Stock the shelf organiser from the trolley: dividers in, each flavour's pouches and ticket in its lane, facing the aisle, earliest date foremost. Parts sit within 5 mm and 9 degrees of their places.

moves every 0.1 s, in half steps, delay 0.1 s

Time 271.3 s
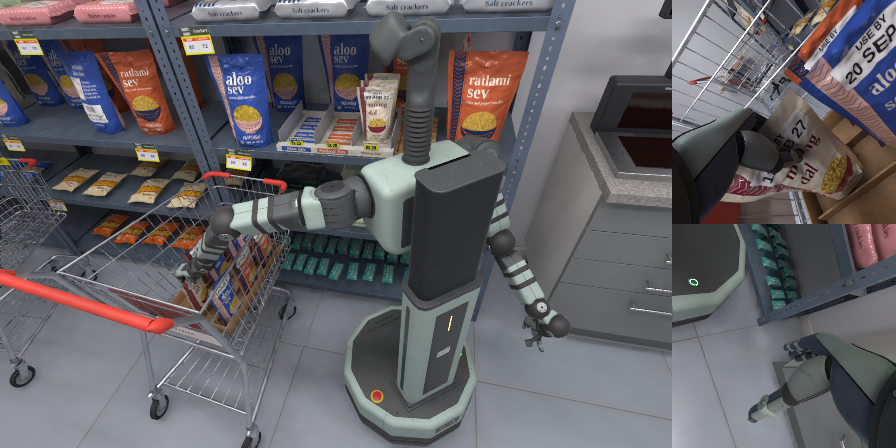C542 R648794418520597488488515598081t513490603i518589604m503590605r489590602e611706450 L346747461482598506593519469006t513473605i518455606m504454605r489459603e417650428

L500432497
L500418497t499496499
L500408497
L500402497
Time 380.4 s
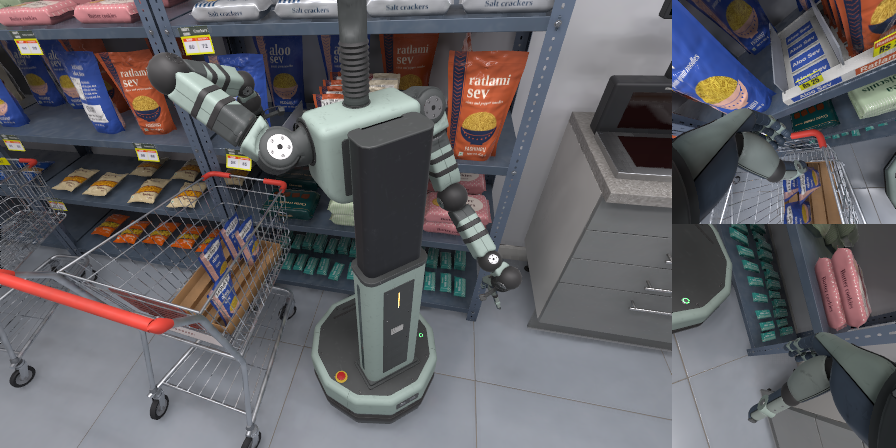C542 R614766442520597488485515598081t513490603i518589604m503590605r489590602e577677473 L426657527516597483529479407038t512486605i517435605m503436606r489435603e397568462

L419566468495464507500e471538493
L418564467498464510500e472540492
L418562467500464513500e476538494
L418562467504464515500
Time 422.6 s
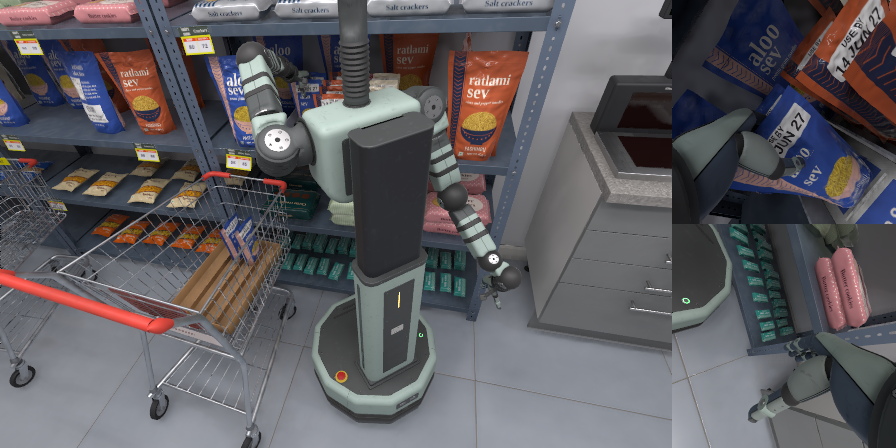C542 R614766442520597488485515598081t513490603i518589604m503590605r489590602e577677473 L458639606510596524462527412028t513481605i518440606m503441606r489440602e438575507

L498464494510490497500
L498450494515486496500
L497442490516484494500
L493440479516486494500
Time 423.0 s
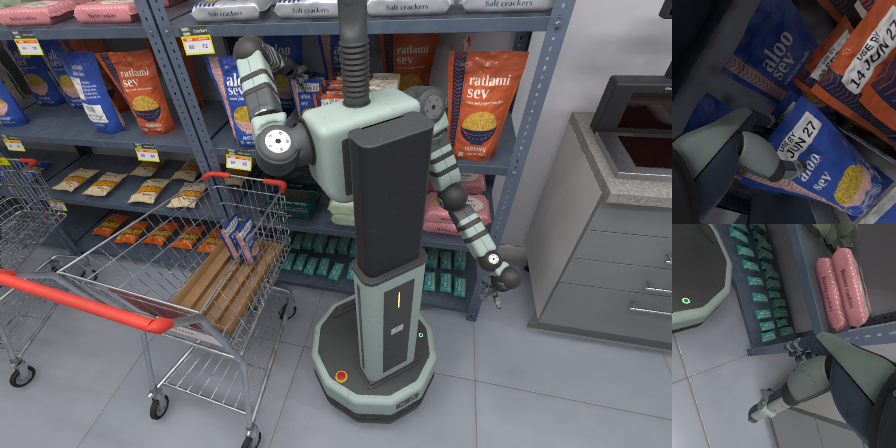C542 R614766442520597488485515598081t513490603i518589604m503590605r489590602e577677473 L458631606511594533470535411037t513485605i518436606m503435606r489435602e438568502

L488448461512490495500
L483458439509492498500
L475468417504496499500
L472476404502498499500
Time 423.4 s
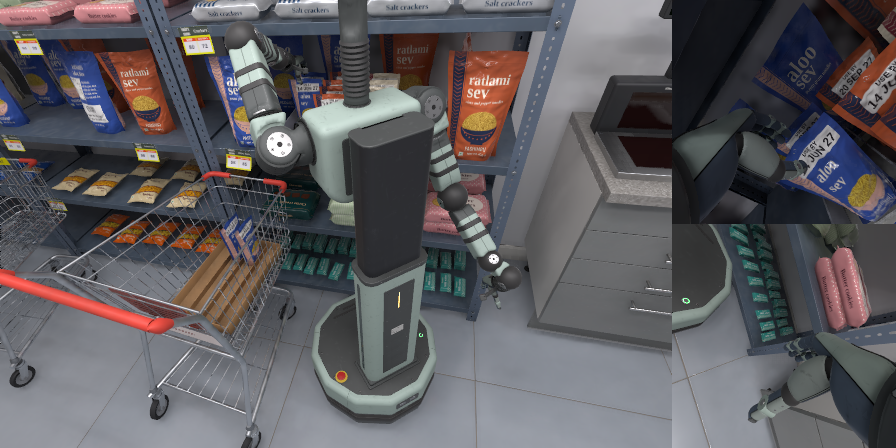C542 R614766442520597488485515598081t513490603i518589604m503590605r489590602e577677473 L456621597510590542477543413038t513485605i518436606m503435606r489435602e436556490

L471480405
L475484417e470466432
L483488439
L489494462
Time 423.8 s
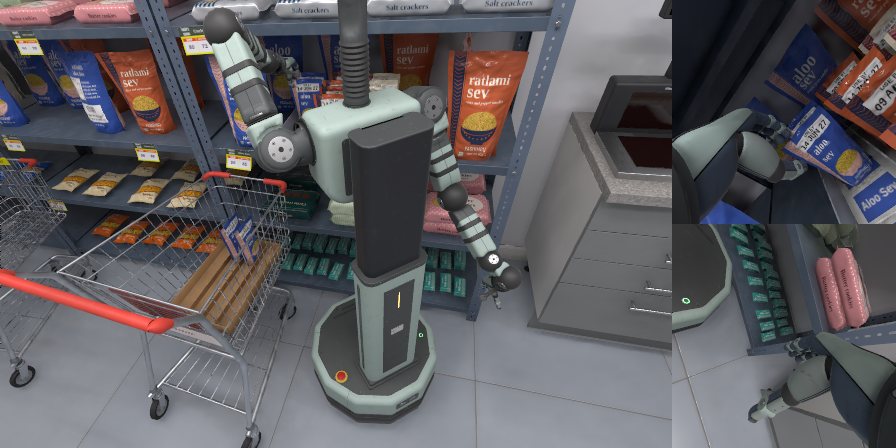C542 R614765442520597488485515598081t513490603i518589604m503590605r489590602e577677472 L451617578511590543478544413038t513485605i518436606m503435606r489435602e430548476

L494498484
L499498496
hold
hold
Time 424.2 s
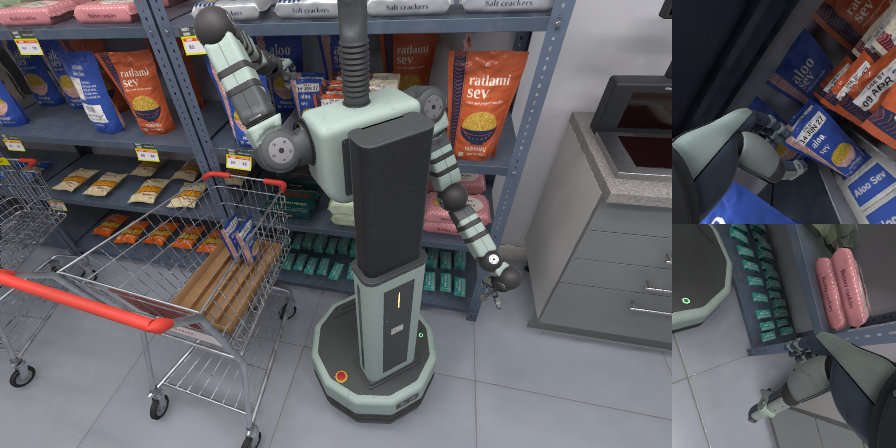C542 R614766442520597488485515598081t513490603i518589604m503590605r489590602e577677472 L450616575511590542478544413038t513485605i518436606m503435606r489435602e429547474

hold
hold
L499500498
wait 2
L499500498
L495508497500498500500
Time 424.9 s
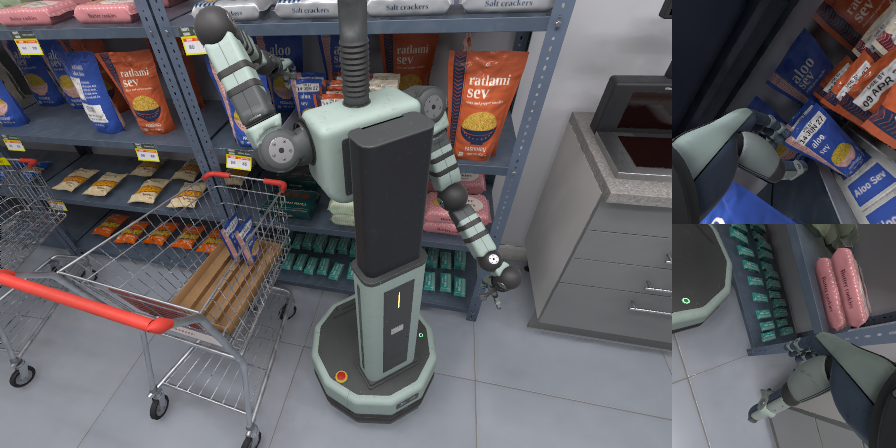C542 R614766442520597488485515598081t513490603i518589604m503590605r489590602e577677472 L450616575511590542478543413038t513485605i518436606m503435606r489435602e429547474

L488518492500494500500
L480532485499488498500
L471548480499482498500
L458564475497476497500
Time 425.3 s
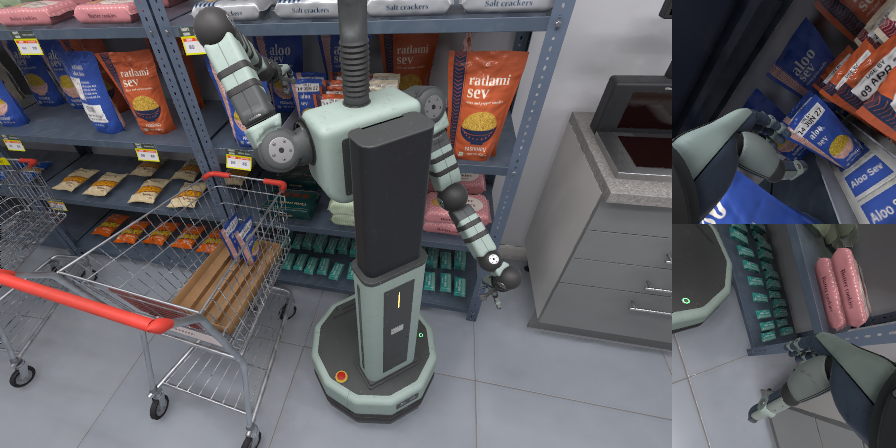C542 R614766442520597488485515598081t513490603i518589604m503590605r489590602e577677472 L446623572508590542486543411038t513485605i518436606m503435606r489435602e428548475

L449578470497474497500
L445584468497470497500
L444586466495468497500
L444588463495468497500
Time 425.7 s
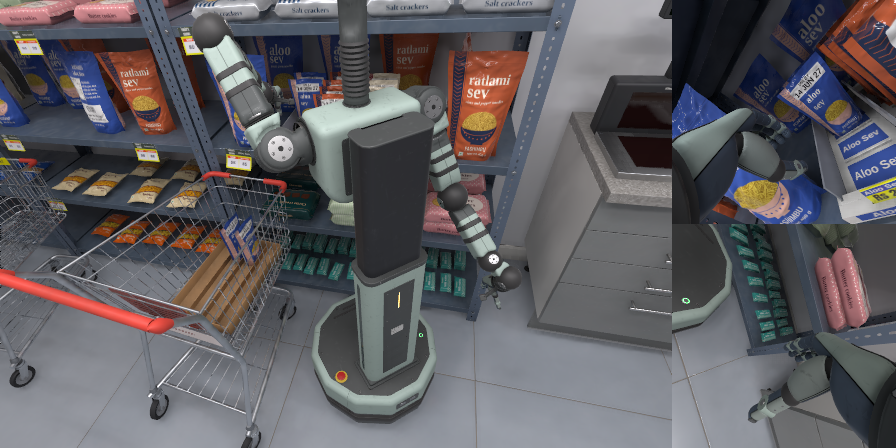C542 R614765442520597488485515598081t513490603i518589604m503590605r489590602e577677472 L436639566502591541504541409038t513485605i518436606m503435606r489435602e426551478

L444586463495468497500
L443586462495468497500
L443586462495468497500
L443584462493466495500
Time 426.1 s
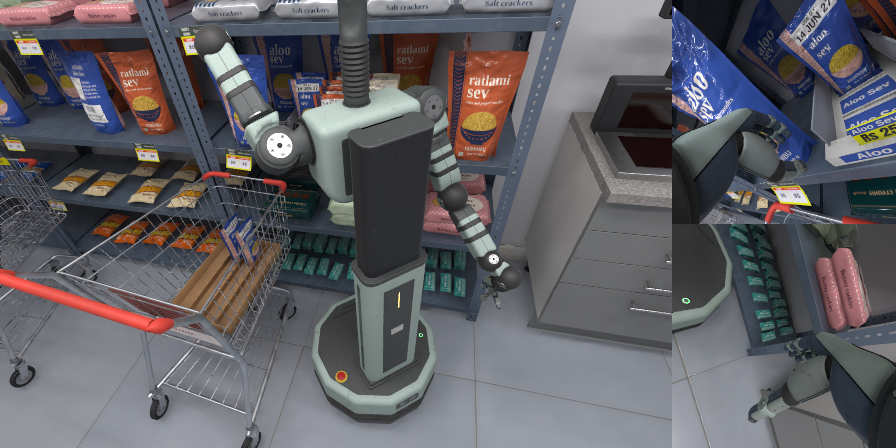C542 R614765442520597488485515598081t513490603i518589604m503590605r489590602e577677472 L422660557495593536529536411038t513485605i518436606m503435606r489435602e421561488

L445582462492466496500
L446582459492466496500
L446580459491466495500
L444576458489464493500
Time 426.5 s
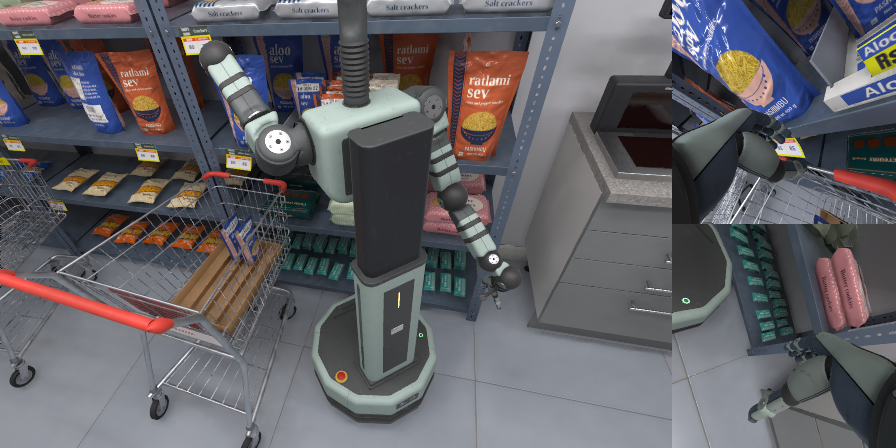C542 R614766442520597488485515598081t513490603i518589604m503590605r489590602e577677472 L410678548490596528552529420038t513485605i518436606m503435606r489435602e418573495

L446576457489464493500
L450574458488464492500
L451572457488464492500
L456568456490464490500
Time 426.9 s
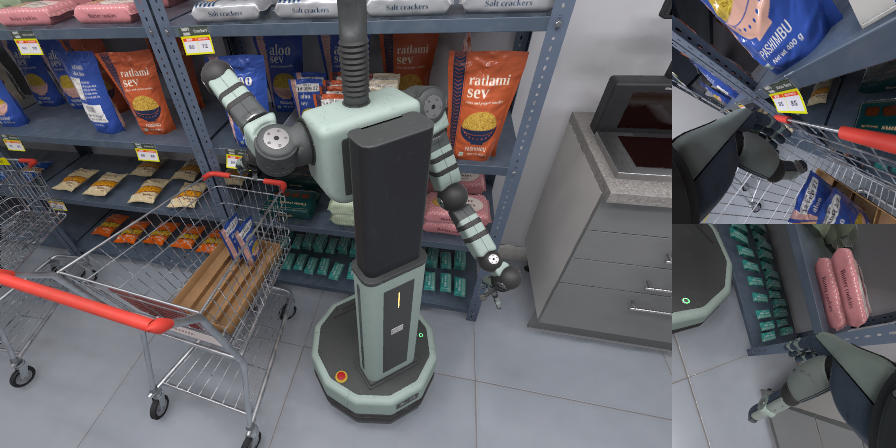C542 R614765442520597488485515598081t513490603i518589604m503590605r489590602e577677472 L399694539490598516573519434038t513485605i518436606m503435606r489435602e413585499

L459566456488464489500
L463566458488466489500
L467564460488468489500
L471562465491472489500
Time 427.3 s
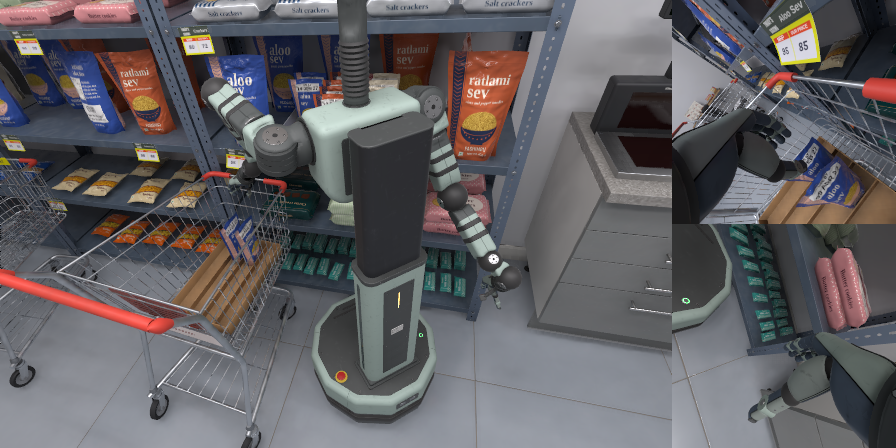C542 R614765442520597488485515598081t513490603i518589604m503590605r489590602e577677472 L391709529495600506589507454038t513485605i518436606m503435606r489435602e409597500

L476560471492476491500
L484554477495482494500
L491544486496488495500
L496530493
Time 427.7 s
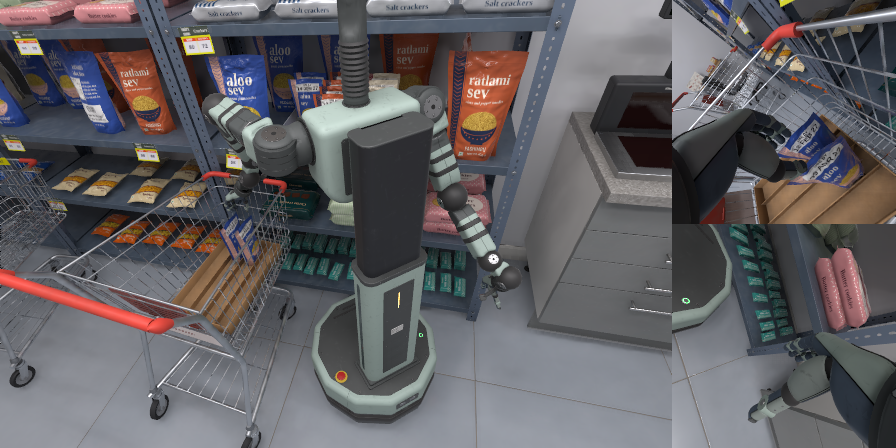C542 R614765442520597488485515598081t513490603i518589604m503590605r489590602e577677472 L387721524500600501594500467038t513485605i518436606m503435606r489435602e407607500

L500520497
hold
L500502500
hold
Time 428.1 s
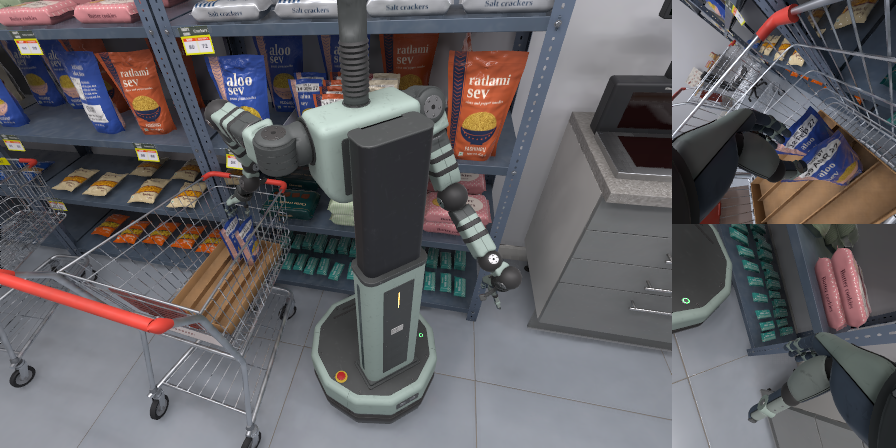C542 R614765442520597488485515598081t513490603i518589604m503590605r489590602e577677472 L387723524500600501595500467038t513485605i518436606m503435606r489435602e408609500

hold
L497508497
L496518495
L492534494498498501500
L488548495
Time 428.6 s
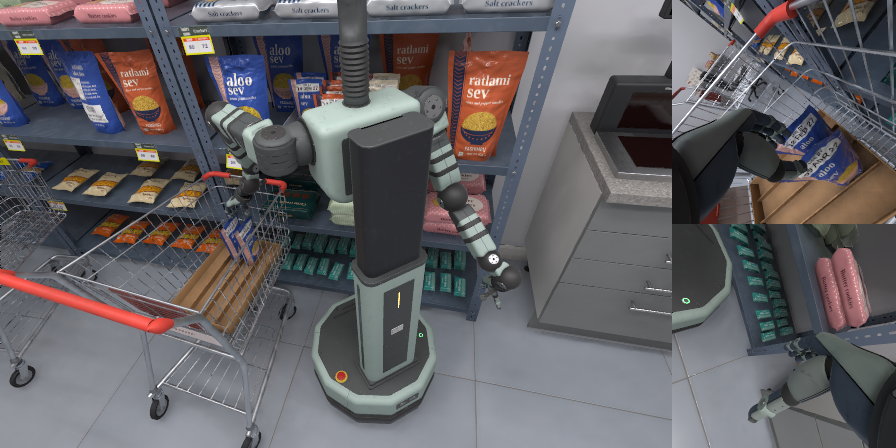C542 R614765442520597488485515598081t513490603i518589604m503590605r489590602e577677472 L386726523500600501595500468038t513485605i518436606m503435606r489435602e408613500

L491554495
L495554497
L499552498
L502552499
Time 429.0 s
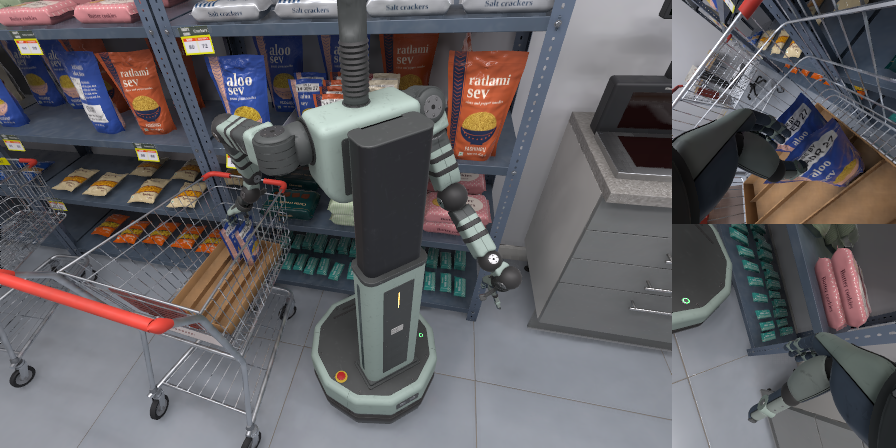C542 R614765442520597488485515598081t513490603i518589604m503590605r489590602e577677472 L384738522499600500595500468038t513485605i518436606m503435606r489435602e410625500

L503550500
L503546500
L500534500
L502522499
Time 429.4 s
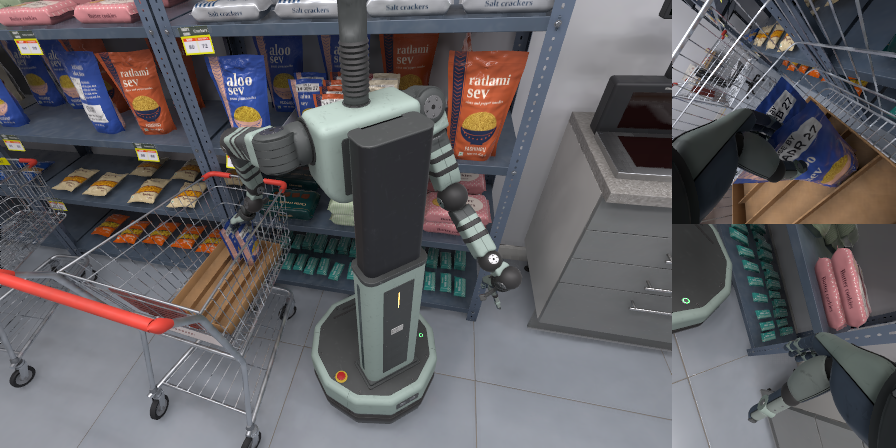C542 R614765442520597488485515598081t513490603i518589604m503590605r489590602e577677472 L384748522499600500595501468038t513485605i518436606m503435606r489435602e413635499

hold
hold
hold
L499500498t500495500i500504500m500504500r500504500
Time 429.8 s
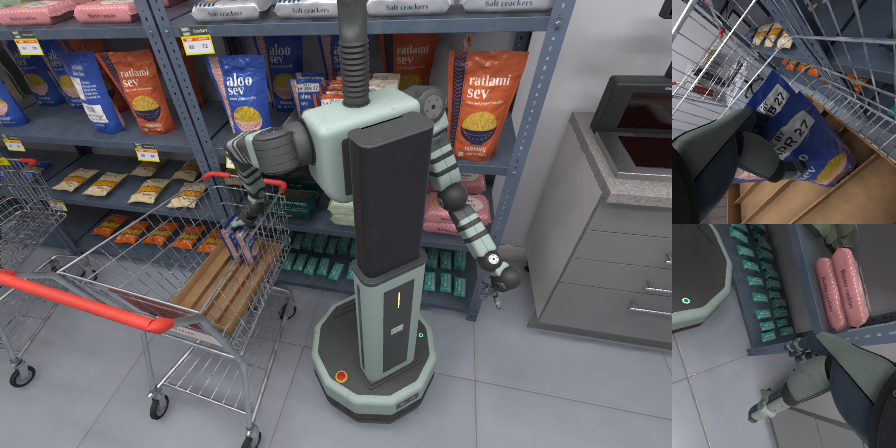C542 R614765442520597488485515598081t513490603i518589604m503590605r489590602e577677472 L384750522499600500595501468038t513485605i518436606m503435606r489435602e414636499

Lt500493500i500506500m500506500r500505500
Lr500505500
Lt500495500i500506500m500506500r500505500
Lt500495500i500506500m500506500r500505500
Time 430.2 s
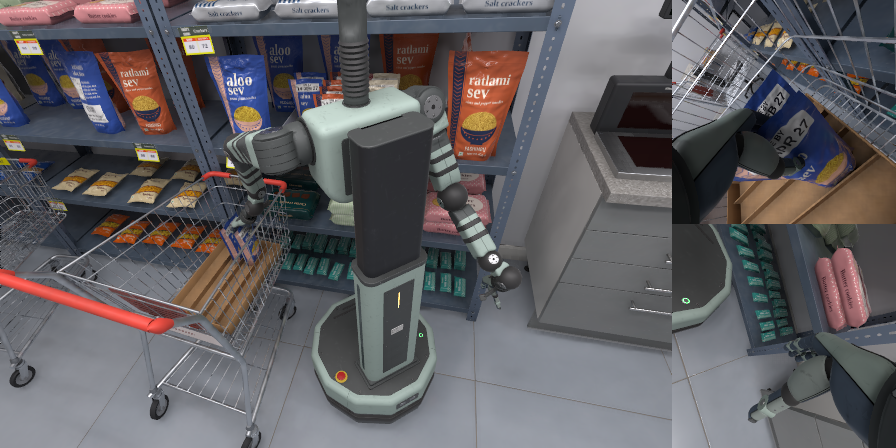C542 R614765442520597488485515598081t513490603i518589604m503590605r489590602e577677472 L384751522499600500595501468026t513480605i518441606m503441606r489440602e414636499

Lt500495500i500507500m500506500r500505500
Lt500495499i500507499m500506499r500505500
Lt500494499i500507499m500506499r500505500
Lt500494499i499507499m500506499r500505500
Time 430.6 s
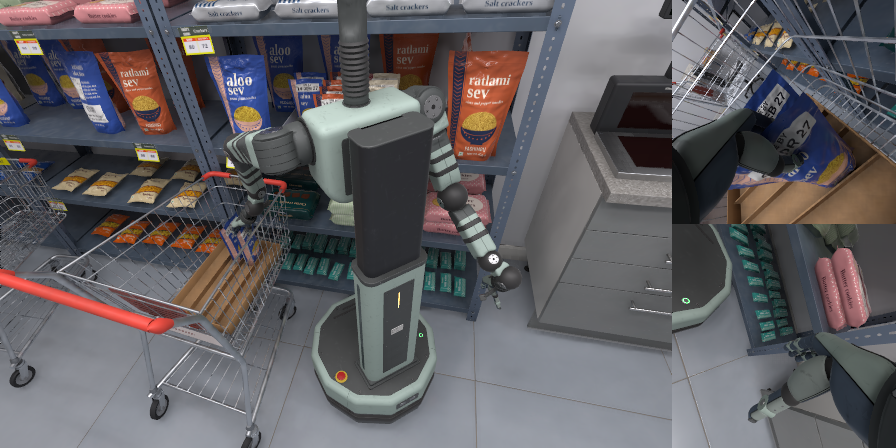C542 R614765442520597488485515598081t513490603i518589604m503590605r489590602e577677472 L384751522499600500595501468016t513476605i518448606m503447605r489446602e414636499

Lt500495500m500506500r500505500
Lt500495500r500505500
Lt500494500i500503500
Lt500495499m500502499r500504500
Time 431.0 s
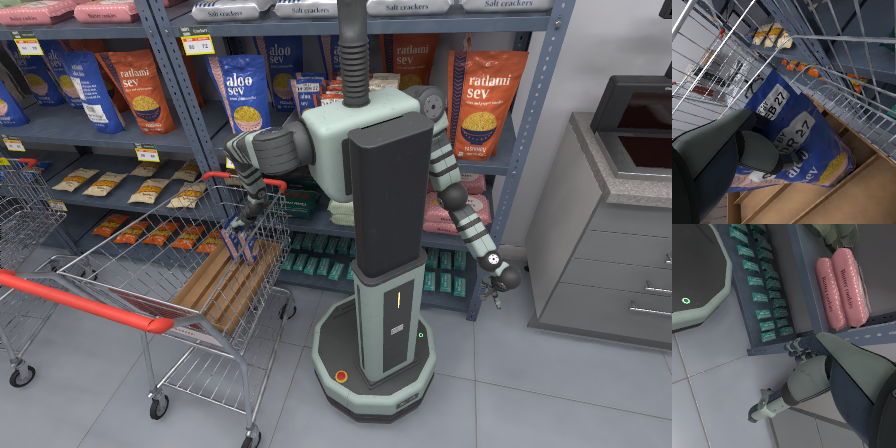C542 R614765442520597488485515598081t513490603i518589604m503590605r489590602e577677472 L384751522499600500595501468010t513474605i517451606m503452606r489452602e414636499

Lt500494498i500504499m500503499r500507500
Lt500494498m500503499r500507500
hold
hold
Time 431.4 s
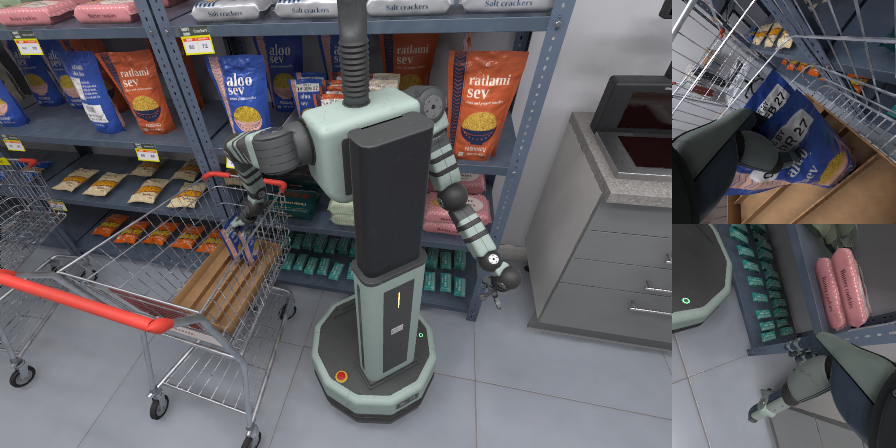C542 R614765442520597488485515598081t513490603i518589604m503590605r489590602e577677472 L384751522499600500595501468005t512471605i518453605m503454605r489458603e414636499

hold
L500492500
L500486500
L499472498
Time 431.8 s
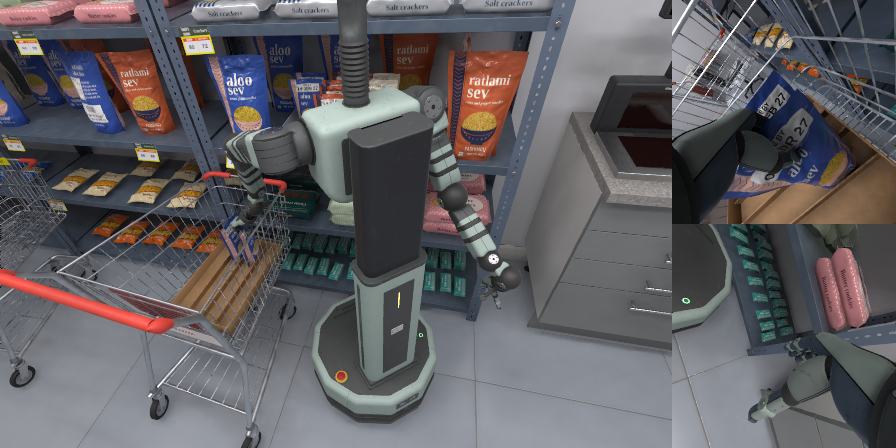C542 R614765442520597488485515598081t513490603i518589604m503590605r489590602e577677472 L384749523499600500595501468005t512471604i518453605m503454605r489458603e413635499

L500456497
L500436497
L499422498
L499410498
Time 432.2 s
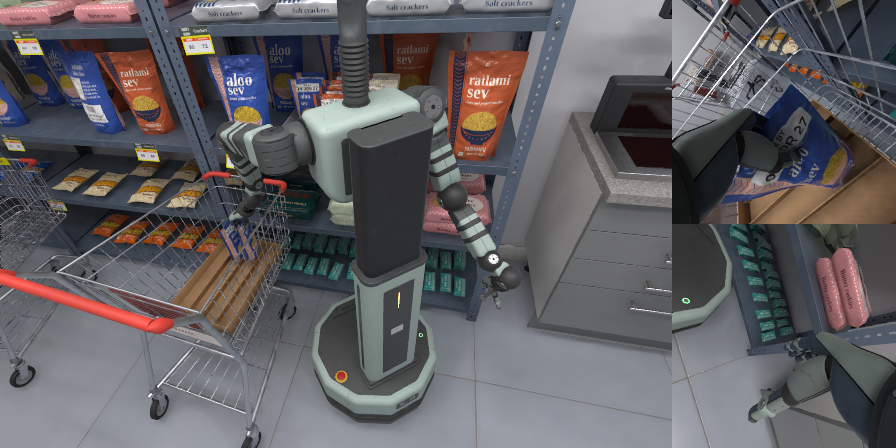C542 R614765442520597488485515598081t513490603i518589604m503590605r489590602e577677472 L384737523499600500595501468005t512471604i518453605m503454605r489459603e409622500

L500406497
L499402496500500503500
L499400496502500506500e487414485
L500398497504500507500e493414482
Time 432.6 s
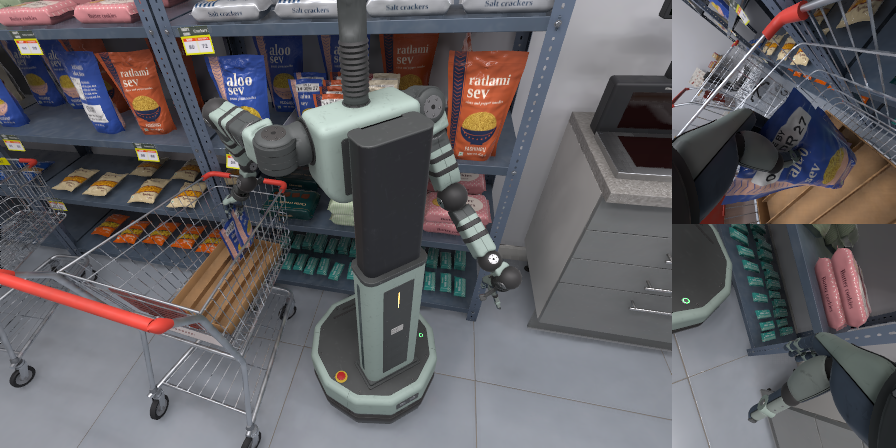C542 R614765442520597488485515598081t513490603i518589604m503590605r489590602e577677473 L384717522498600501595503468005t512471604i518453605m503454605r489459603e406603498

L500398497504500507500e500416482
L500402497502500509500e506422482
L500414497502500509500e505434481
L500438497e506452485
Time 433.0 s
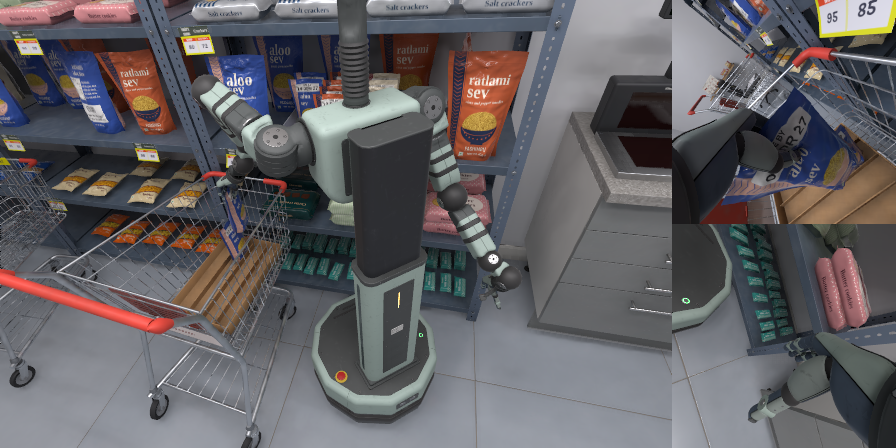C542 R614765442520597488485515598081t513490603i518589604m503590605r489590602e577677473 L384696522492600503594509468005t512471604i518453605m503454605r489459603e406587494

L500460497501500504500e505470491
L500480497e503486495
Le502496499
hold
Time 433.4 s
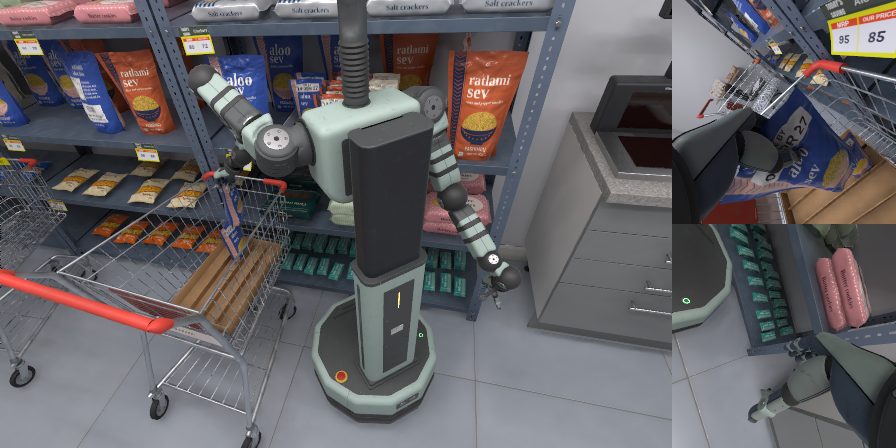C542 R614765442520597488485515598081t513490603i518589604m503590605r489590602e577677473 L384691522490599504594511468004t512471604i518453605m503454605r489459603e407583492

hold
hold
hold
hold
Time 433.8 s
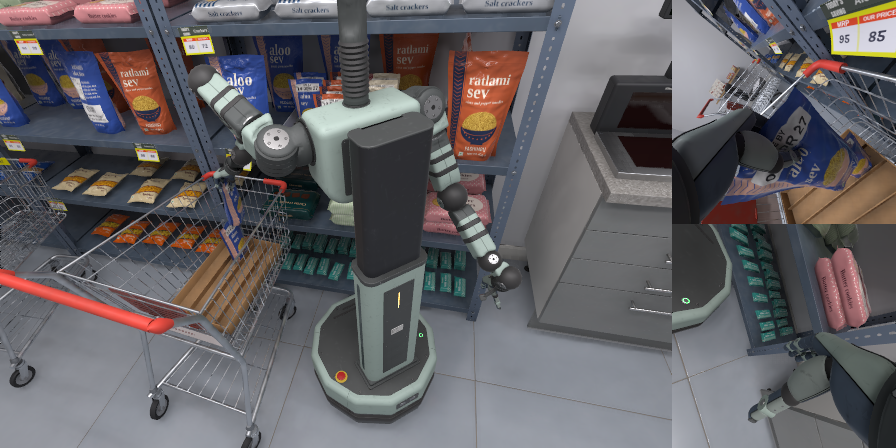C542 R614765442520597488485515598081t513490603i518589604m503590605r489590602e577677473 L384691522490599504594511468004t512471604i518453605m503454605r489459603e407583493

L503498500
hold
hold
hold
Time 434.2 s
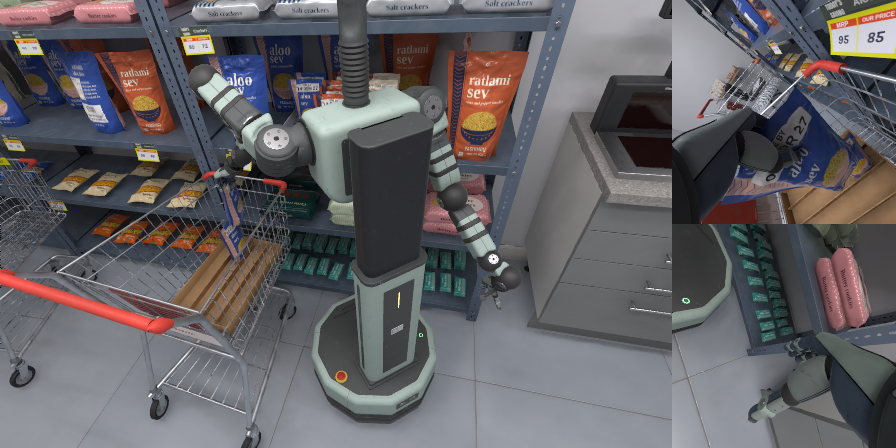C542 R614765442520597488485515598081t513490603i518589604m503590605r489590602e577677473 L384691522490599504594511468004t512471604i518453605m503454605r489459603e407583493

hold
L504492502500504500500
L508482504500506500500
L513466510501510502500
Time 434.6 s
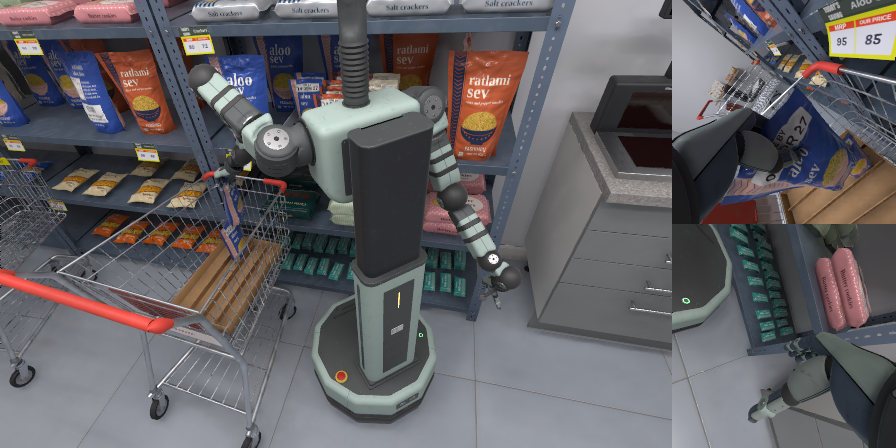C542 R614765442520597488485515598081t513490603i518589604m503590605r489590602e577677473 L385690523490599504593510466004t512471604i518453605m503454605r489459603e408581492

L520452515501516502500
L527436520501522502500
L532424526501526502500
L538414531503530503500
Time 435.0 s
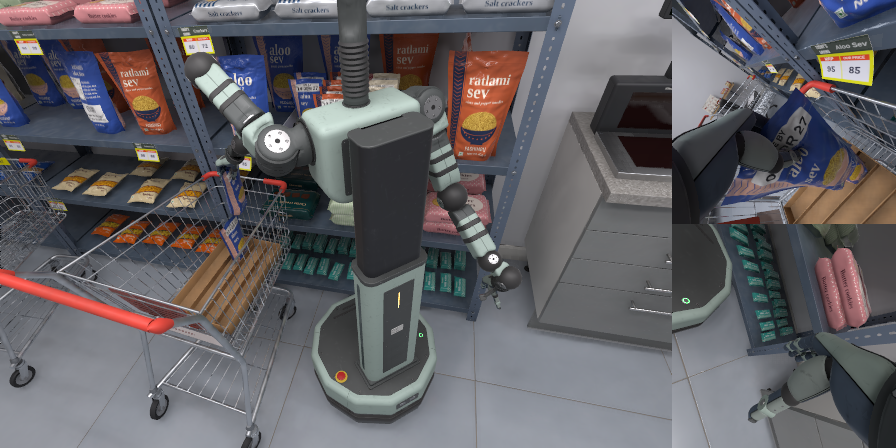C542 R614765442520597488485515598081t513490603i518589604m503590605r489590602e577677473 L390677528490599506587512452004t512471604i518453605m503454605r489459603e410571487

L542408532501534504500
L545406533501536504500
L548408533503536503500
L548410533503536503500
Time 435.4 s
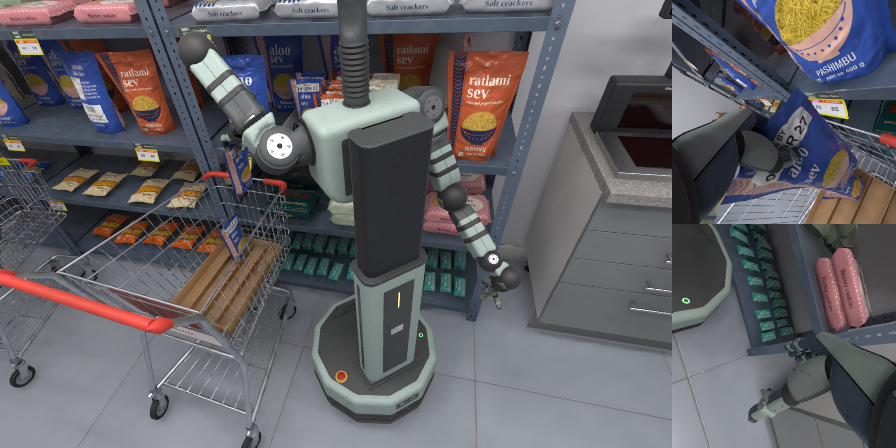C542 R614765442520597488485515598081t513490603i518589604m503590605r489590602e577677473 L400657536490599511571515431004t512471604i518453605m503454605r489459603e414557476

L551414533503538503500
L555418532504538502500e501474445
L557424531504538502500
L557430531504538502500
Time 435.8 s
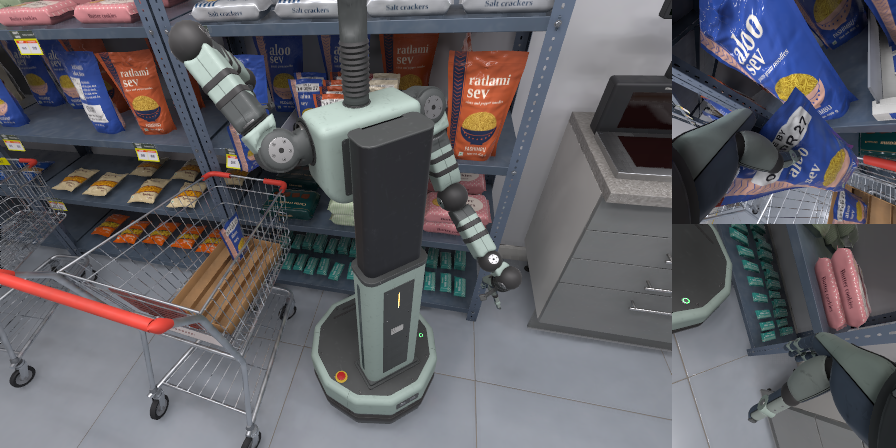C542 R614765442520597488485515598081t513490603i518589604m503590605r489590602e577677473 L411640543492598516549518415004t512470604i518453605m503454605r489459603e416551464

L558436532503538503500
L561444530503538500500
L563448529503540500500
L561454527504540502500
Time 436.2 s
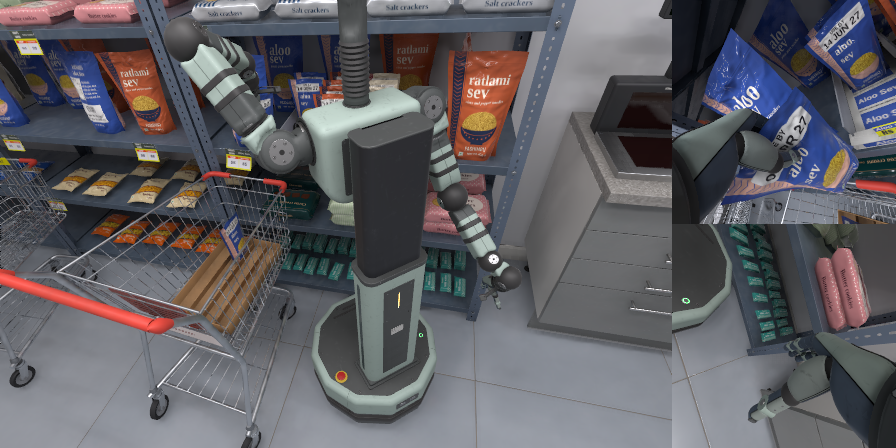C542 R614766442520597488485515598081t513490603i518589604m503590605r489590602e577677473 L424627551496598520522521405004t512470604i518453605m503454605r489459603e417549459

L562460524506538501500
L563466523504536499500
L563470526504536499500
L559480534503534500500
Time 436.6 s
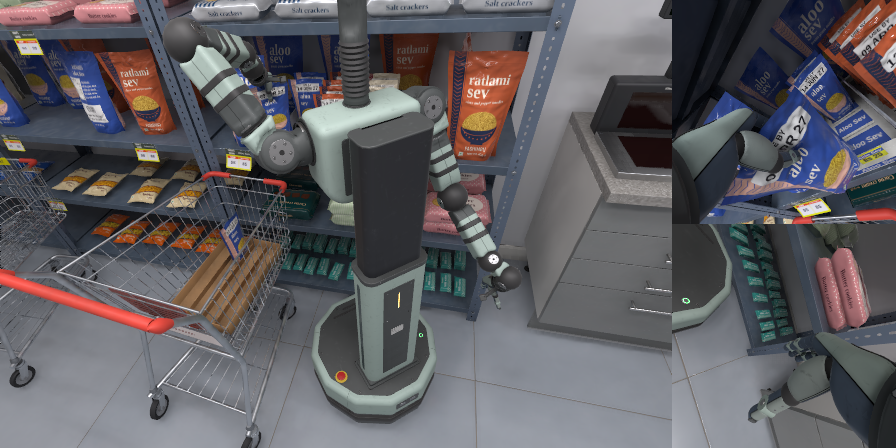C542 R614765442520597488485515598081t513490603i518589604m503590605r489590602e577677473 L437620556501597524495524403004t512470604i518453605m503454605r489459603e417549460

L556490542503528500500
L549502550502522499500
L543512555502516499500
L534524560502510499500
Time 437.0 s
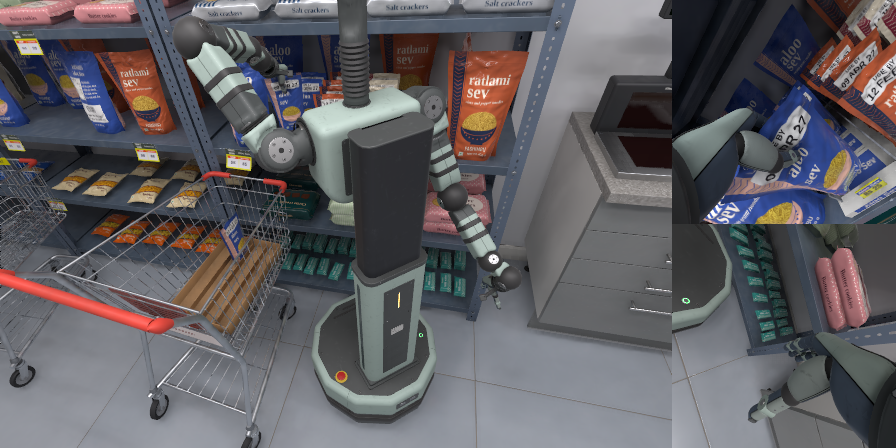C542 R614765442520597488485515598081t513490603i518589604m503590605r489590602e577677473 L448620567506597525479526406004t512470604i518453605m503454605r489459603e419551471

L527532561502506499500
L520536556
L515536547
L512530537
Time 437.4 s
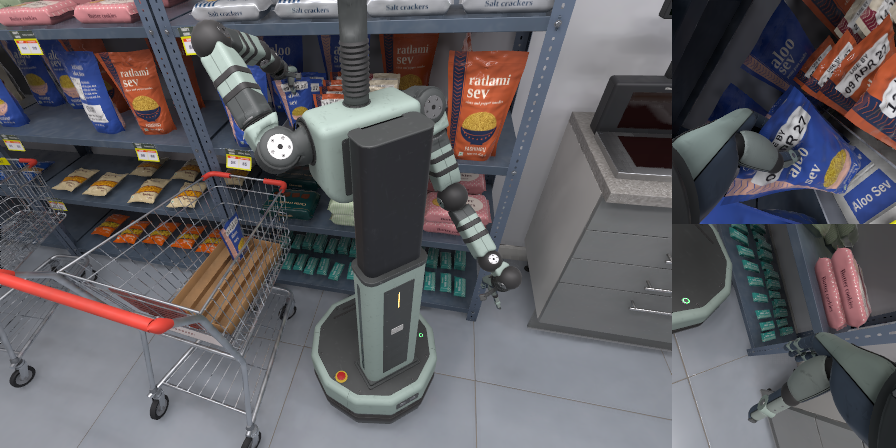C542 R614765442520597488485515598081t513490603i518589604m503590605r489590602e577677473 L453627580507597525476526406004t512470604i518453605m503454605r489459603e423557484

L509522526
L506516516
L504510507
L501504502
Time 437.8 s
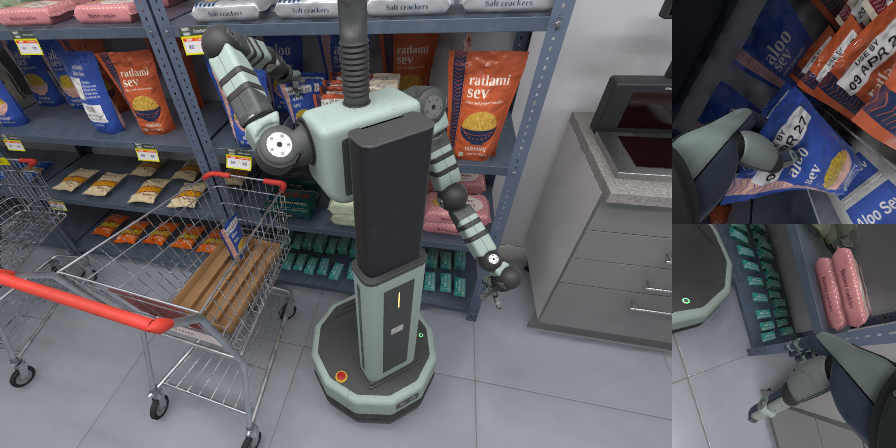C542 R614765442520597488485515598081t513490603i518589604m503590605r489590602e577677473 L454632585506597525476526406004t512470604i518453605m503454605r489459603e425560489

hold
hold
hold
hold
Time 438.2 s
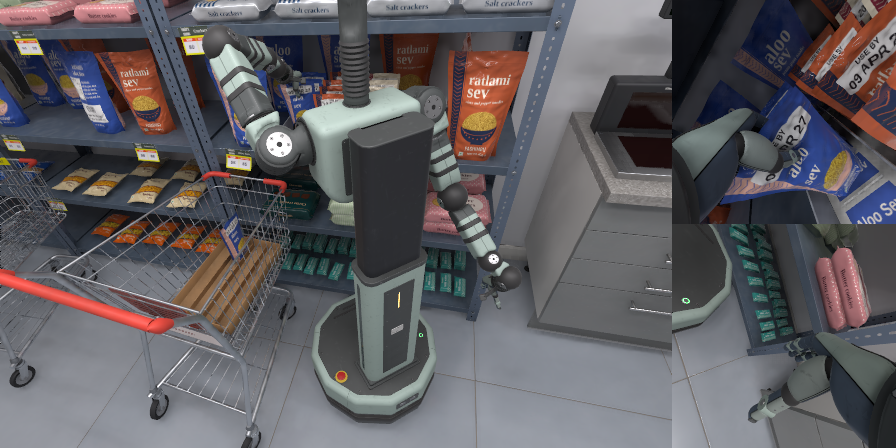C542 R614765442520597488485515598081t513490603i518589604m503590605r489590602e577677473 L454632585506597525476526406004t512470604i518453605m503454605r489459603e425560490

L499496496
hold
L497496497
hold
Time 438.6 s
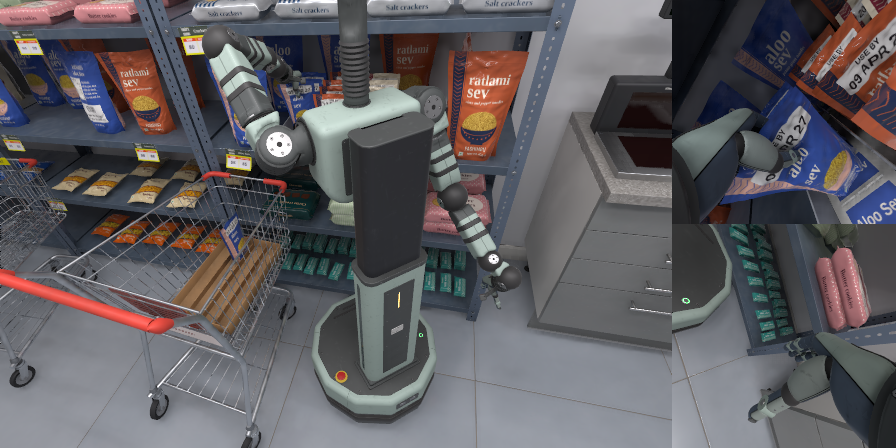C542 R614766442520597488485515598081t513490603i518589604m503590605r489590602e577677473 L454632585506597525476526406004t512470604i518453605m503454605r489459603e425560489

hold
hold
hold
L500500497500502500500
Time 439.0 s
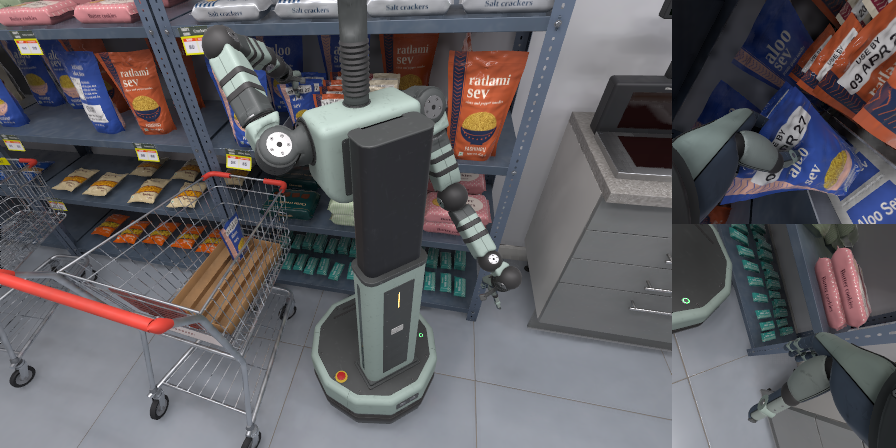C542 R614765442520597488485515598081t513490603i518589604m503590605r489590602e577677473 L454632585506597525476526406004t512470604i518453605m503454605r489459603e425560489

L499502496500504500500
L497504497500508500500
L496506498502510499500
L494508499502512499500
